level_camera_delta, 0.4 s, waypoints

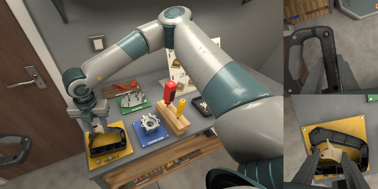R -181 497 293, 1 100 0, 100 -1 6, 50. L -453 433 138, 0 100 0, 26 0 -97, 29. Base. Head -24 44. Camera 595, 0 70 72, 100 0 0

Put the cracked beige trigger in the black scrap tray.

R647416531500524500490 L501499500500500500471 B500500500
